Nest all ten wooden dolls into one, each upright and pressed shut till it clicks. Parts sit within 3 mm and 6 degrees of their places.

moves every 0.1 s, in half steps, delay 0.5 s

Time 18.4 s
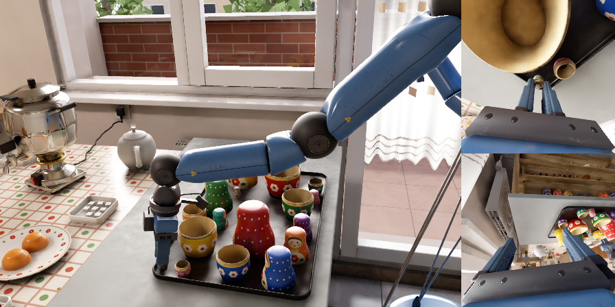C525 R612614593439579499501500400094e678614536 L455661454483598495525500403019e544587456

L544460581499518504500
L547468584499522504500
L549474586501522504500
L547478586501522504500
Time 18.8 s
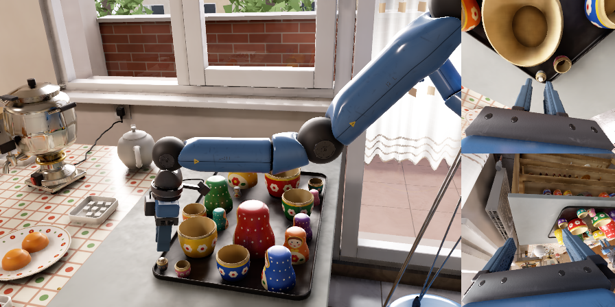C525 R612614593439579500501500400094e678614536 L457651457482598496523500403033e548591457

L547484588501522504500
L547488588501522506500
L547492588501522506500
L547496588501522504500
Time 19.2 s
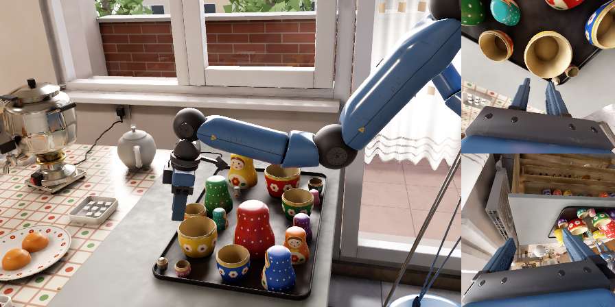C525 R612614593439579500501500400094e678614536 L466641473478598498509499400033e557598463

L547500588501522504500
L549504588501522504500
L549510588503520505500
L547518588503520505500
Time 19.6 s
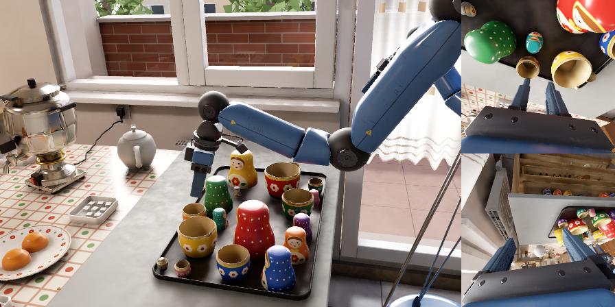C525 R612614593439579500501500400094e678614536 L477637493474597502492500400033e566603469

L546530582503520503500
L542542575503520503500
L530556555501514504500
L518564535500508502500
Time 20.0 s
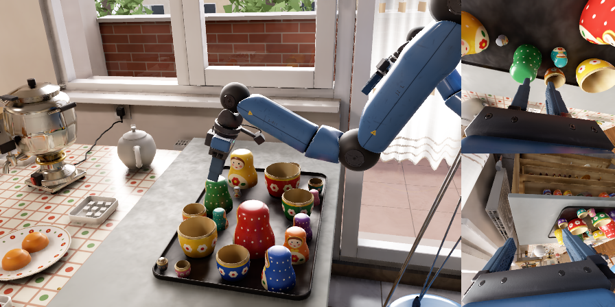C525 R612614593439579500501500400094e678614536 L486637510472596506477499403033e573605474

L509556514
L503540503502502500500
L500520500
L500506498
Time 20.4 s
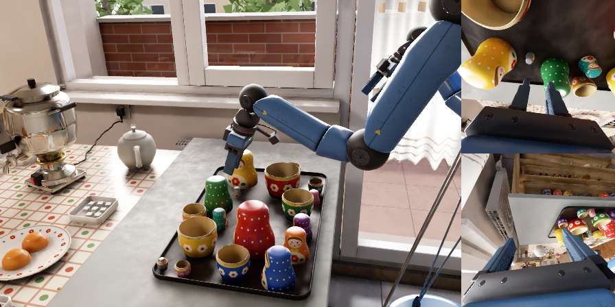C525 R612614593439579500501500400094e678614536 L498644531469594513461500408033e579607477

hold
hold
hold
hold
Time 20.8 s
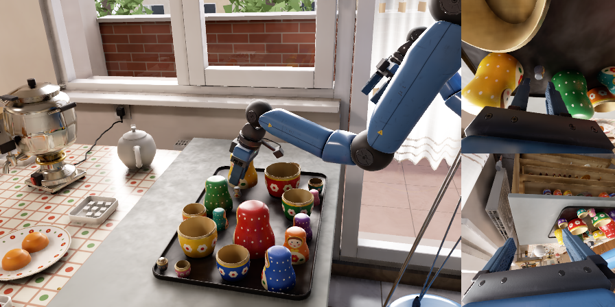C525 R612614593439579499501500400094e678614536 L501655535469594514457500410033e581607477

hold
L500498498
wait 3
L502516502
L502532502
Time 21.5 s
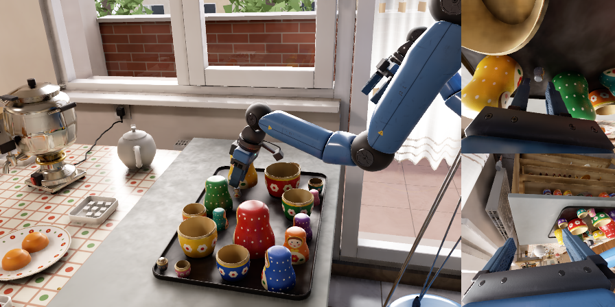C525 R612614593439579499501500400094e678614536 L500656535469594515457500410033e581608477

L502532502
L502522500
hold
L500502500
L498500500500500500467
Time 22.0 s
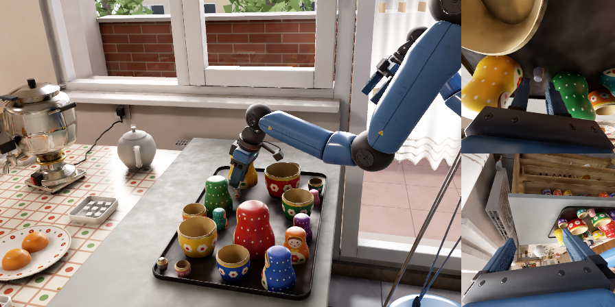C525 R612614593439579499501500400094e678614536 L501658535469594515457500410033e581608477

hold
L500498500
hold
hold
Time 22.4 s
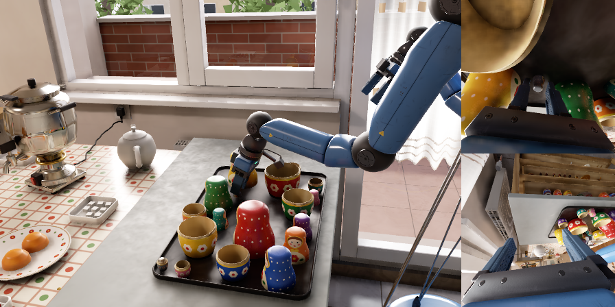C525 R612614593439579499501500400094e678614536 L501663535469594515457500410033e582608477

hold
hold
hold
L500482500
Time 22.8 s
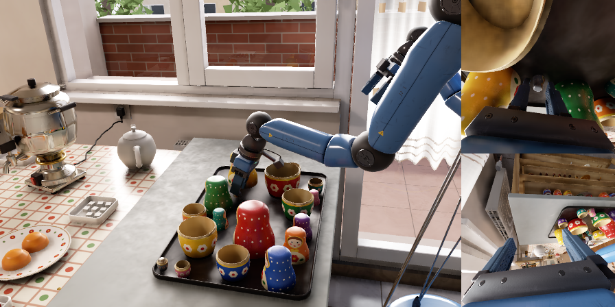C525 R612614593439579499501500400094e678614536 L501663535469594515457500410033e582608477

L500462500
L500440498
L497422495
L490414480500498500500
L480416461
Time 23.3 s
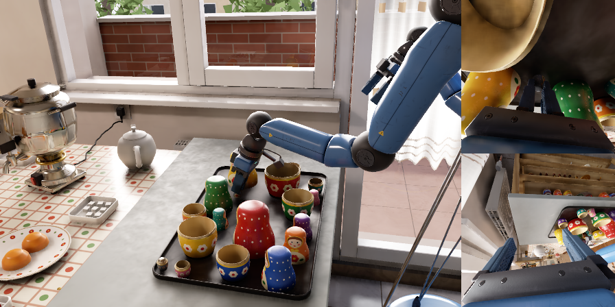C525 R612614593439579499501500400094e678614536 L501663535469594515457500410017e582608477

L467430442500496500500
L458448425500494500500
L453466416500494500500
L451478412498494500500
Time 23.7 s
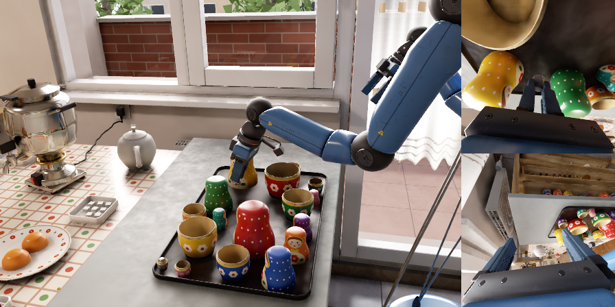C525 R612614593439579499501500400094e678614536 L500650535469594515457500410017e581607477

L450488410498494500500
L450496410500494500500
L450504408500494500500
L450510410500494500500
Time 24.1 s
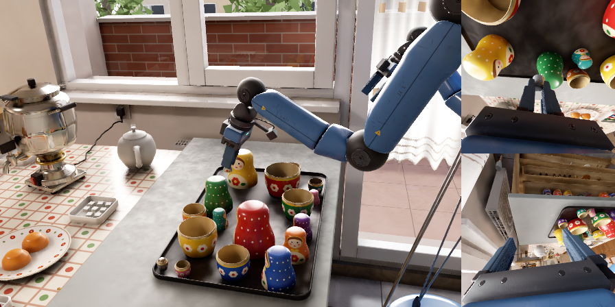C525 R612614593439579499501500400094e678614536 L494635523469594514460500408017e577606475

L450514410498494500500
L452518410498494500500
L453522412500494502500
L453526414500494502500
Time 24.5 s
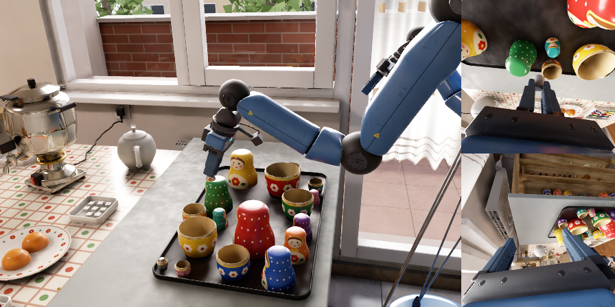C525 R612614593439579499501500400094e678614536 L483632503468594513464500407017e571605469

L453532414
L455538415498496500500
L459542425500494500500
L467544440
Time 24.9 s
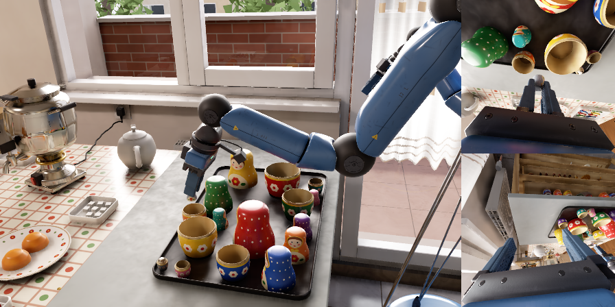C525 R612614593439579499501500400094e678614536 L471635483468594511468500405017e566603463

L477540460498496500500
L489534478498498500500
L496518493
hold
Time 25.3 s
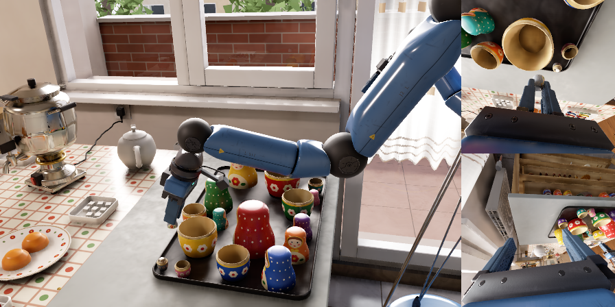C525 R612614593439579499501500400094e678614536 L461642464468594510471500404017e559600457

hold
hold
hold
L502512502
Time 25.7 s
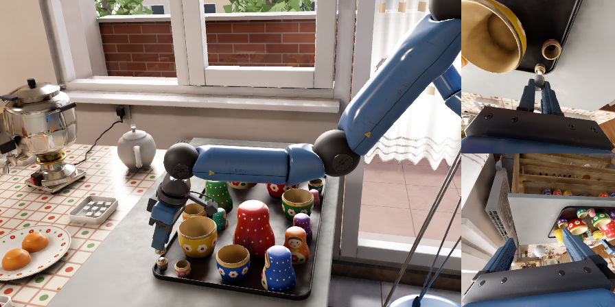C525 R612614593439579500501500400094e678614536 L455651454467594509474500404017e555597453

L502522502
L502522502
L500516500
L500512500
L500508500
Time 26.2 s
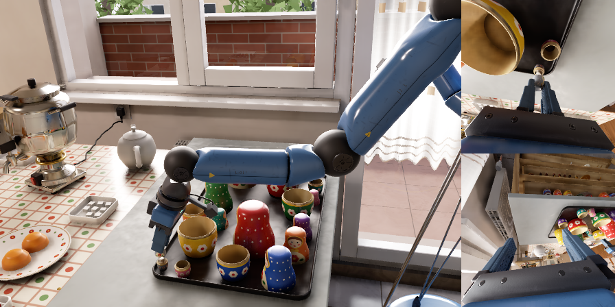C525 R612614593439579499501500400094e678614536 L455652454467594509473500404017e555597453

hold
hold
hold
L500508500
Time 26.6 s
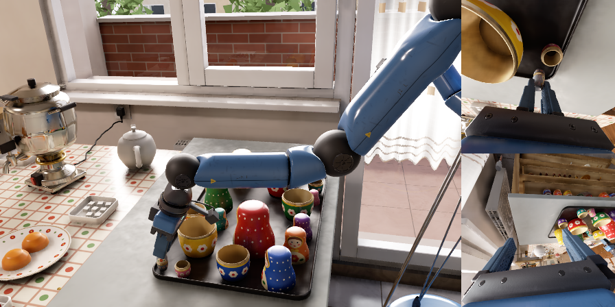C525 R612614593439579499501500400094e678614536 L456657454467594509473500404017e555597453

L500512500
L502516500
L502518500
L502520500
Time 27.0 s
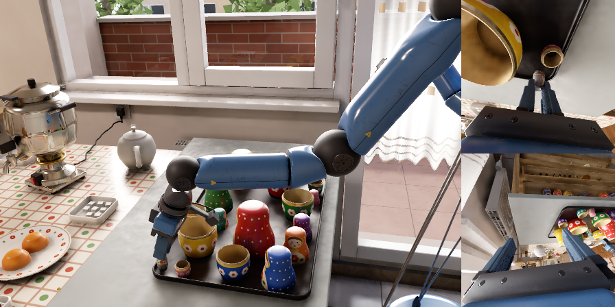C525 R612614593439579500501500400094e678614536 L456657454467594509473500404017e555597453

hold
hold
hold
L502500500
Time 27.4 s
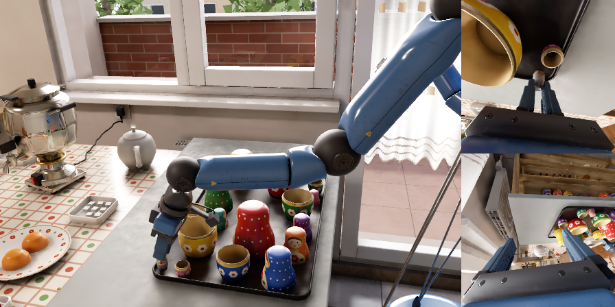C525 R612614593438579499501500400094e678614536 L455658454466594509473500404017e555597453

L504482499500498498500
L507458496500490500500
L514446491500480500500
L524454489500472500500
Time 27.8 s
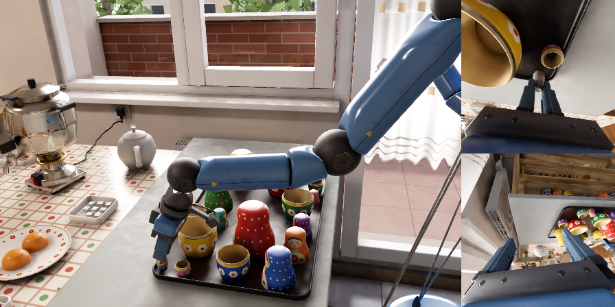C525 R613614593438579499501500400094e678614536 L455658454466594509473500404018e555597453

L530466486500468500500
L529478484500466500500
L527486484500464502500
L528494486500466500500
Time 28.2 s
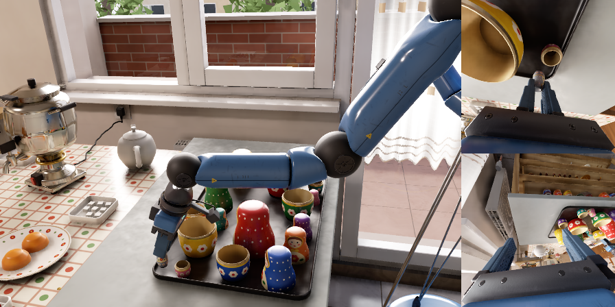C525 R612614593439579500501500400094e678614536 L456654454466594508477500403017e556598453

L524498487500472500500
L518506490500478500500
L513512493500486500500
L505508497500494500500
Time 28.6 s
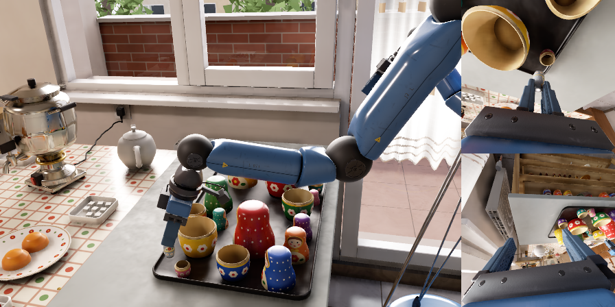C525 R612614593439579500501500400094e678614536 L462646450465594500500500400017e562601454

L502502498500498500500
hold
hold
L502514502
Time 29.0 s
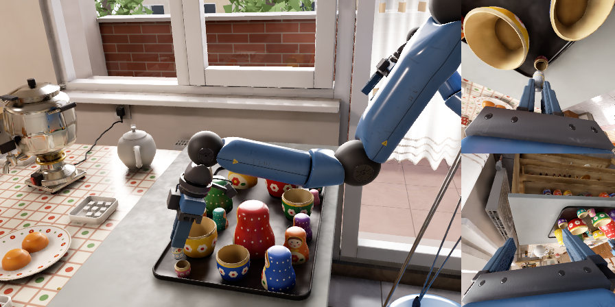C525 R612614593439579500501500400094e678614536 L467646448466594492522500403017e566604455

L503530503
L502540502
L502540498
L502530498
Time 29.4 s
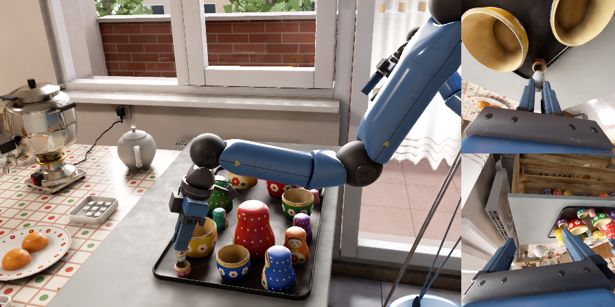C525 R612614593439579500501500400094e678614536 L468647447466594491525500403017e567604455

L502518498500500500510
hold
hold
L500500500
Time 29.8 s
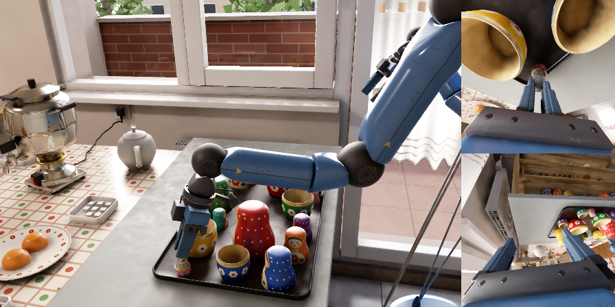C525 R612614593439579499501500400094e678614536 L468653447466594491525500403017e568605455

hold
hold
hold
hold
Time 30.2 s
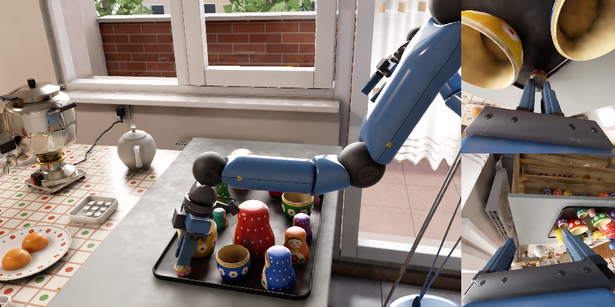C525 R612614593439579500501500400094e678614536 L468657447466594491525500403018e569605455

R502496500 L500496500
R502484500e500484500 L500484500e502486500
R500468500e500466500 L500468500e502468500
R500456500e500458502 L500456500e502458500
R500448500e497458507 L502448500e500458500
R500450500e497458505 L502450500e500458500
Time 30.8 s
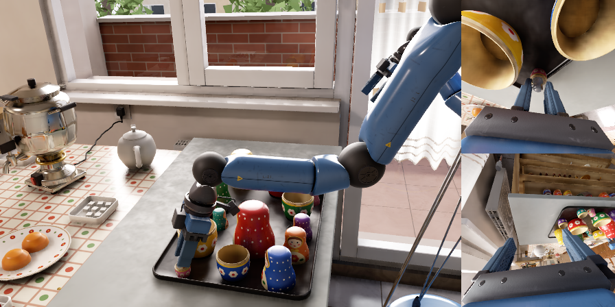C525 R612614593439579499501500400094e678614536 L468657447466594491525500403027e569605455

R500458500e500458500 L500458500e500460500
R500462500e502460498 L500462500e500460500
R500462500e502460498 L500460500e500460500
R500460500e500460500 L500458500e500460500
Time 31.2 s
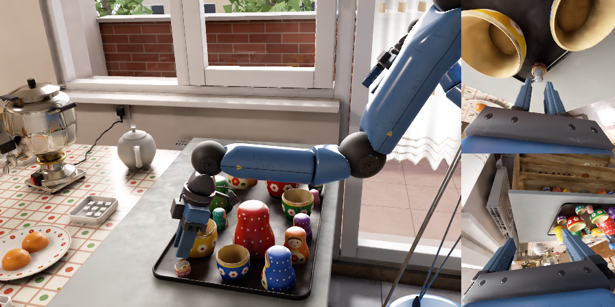C525 R612606593439579500501500400094e678608536 L468649447466594491525500403027e568599455

R500460500e500460500 L500460500e500460500
R500470500e505460493 L500470500e502460500
R500486500e504472491 L500486500e502474500
hold
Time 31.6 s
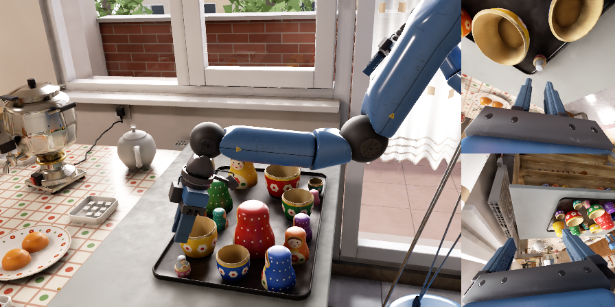C525 R612596593439579500501500400094e678599537 L469639447466594491525500403027e569590455

hold
hold
hold
L509486506500498500514
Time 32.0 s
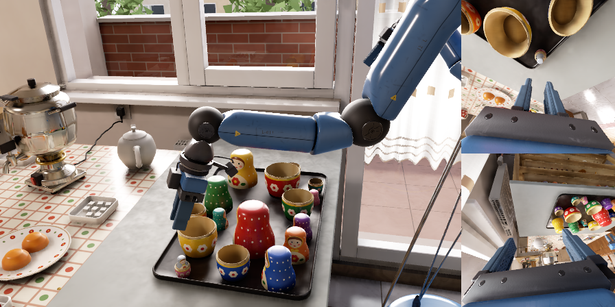C525 R612589593439579499501500400094e678590536 L468632447466594491525500403027e568581455

L520474516
L540476532502496498500
L557482549501494496500
L570490561501492496500
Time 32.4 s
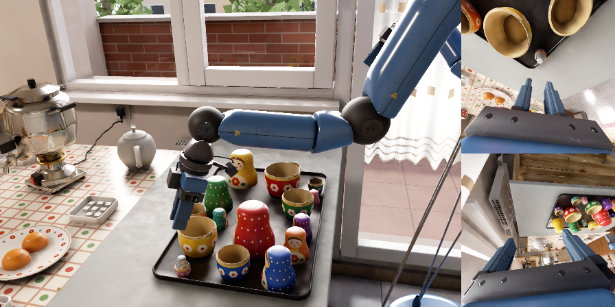C525 R612589593439579499501500400094e678589536 L468632447466594491525500403027e569580455

L578498567501490496500
L582506568501490496500
L580510567503490495500
L580512567503492493500
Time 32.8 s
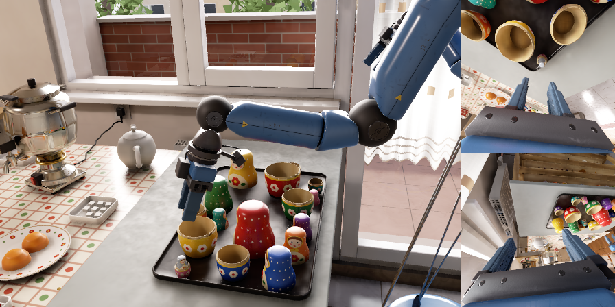C525 R612589593439579500501500400094e678589536 L475628452467594491528500404041e572582456

L580514567503492493500
L580516567503490495500
L578518567503490495500
L578520567503492495500
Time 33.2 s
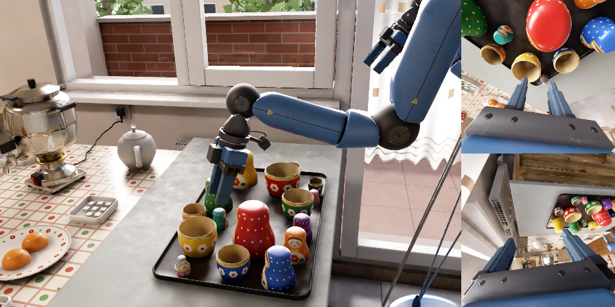C525 R612589593439579500501500400094e678589536 L492628467471595489535500406041e586586460

L580522567503492495500
L577524565503492495500
L577526565503492493500
L578528567503490493500
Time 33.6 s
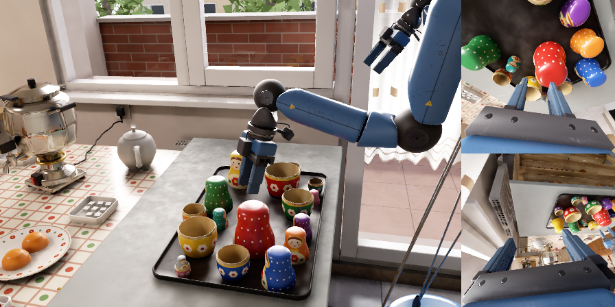C525 R612589593439579500501500400094e678589536 L510631482475596489541500409041e597588460

L576532568503490495500
L575536566503492495500
L573538564505492495500
L567540557505492495500
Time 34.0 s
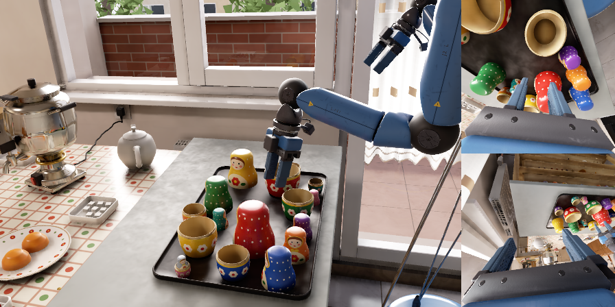C525 R612589593439579500501500400094e678589536 L528636496479597489547500412041e605589458

L557544549503494495500
L538542535
L521534520502498498500
L510518510
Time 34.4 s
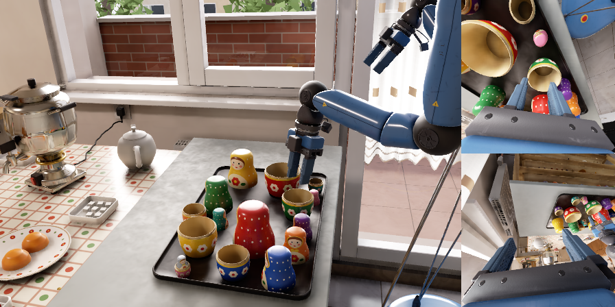C525 R612589593439579500501500400094e678589536 L545643510483598489553500415041e608589457

L503506503
hold
hold
L500510500
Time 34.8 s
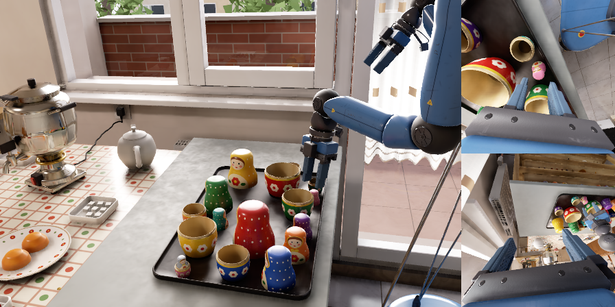C525 R612589593439579500501500400094e678589536 L556652519485598489556499417041e607589458

L500524500
L500528500
L500526500
L500520500
L500512500
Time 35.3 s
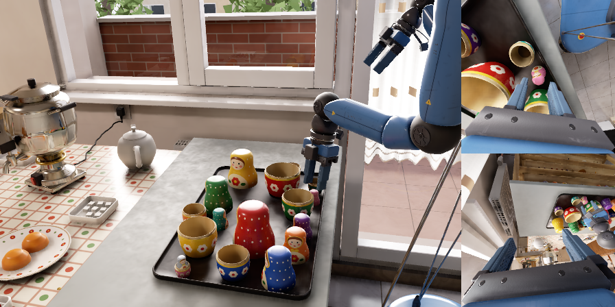C525 R612589593439579500501500400094e678589536 L556654520486598490557500418041e607589459

L500506500
hold
hold
L500498498500500500460
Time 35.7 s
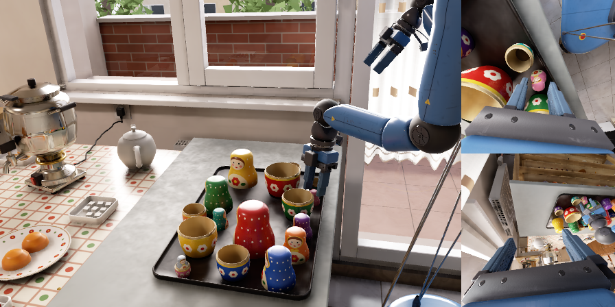C525 R612589593439579499501500400094e678589536 L556660520486598490557500418041e606589459

hold
L500500500
hold
hold
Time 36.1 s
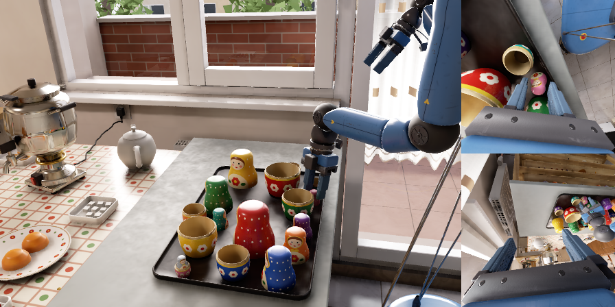C525 R612589593439579499501500400094e678589536 L556661520486598490557500418041e606589459

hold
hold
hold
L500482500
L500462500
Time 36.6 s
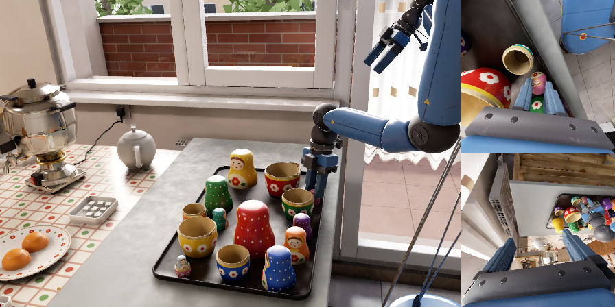C525 R612589593439579500501500400094e678589536 L556661520486598490557500418026e606589459

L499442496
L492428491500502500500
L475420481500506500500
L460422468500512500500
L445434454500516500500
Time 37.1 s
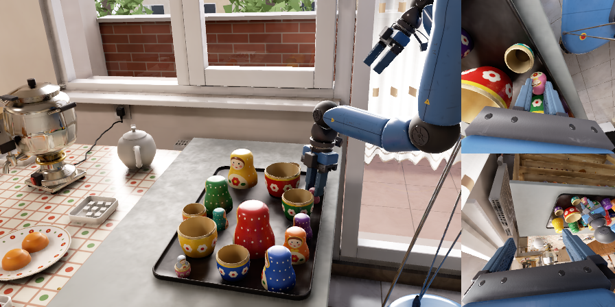C525 R612589593439579499501500400094e678589536 L556659520486598490557500418025e606589459

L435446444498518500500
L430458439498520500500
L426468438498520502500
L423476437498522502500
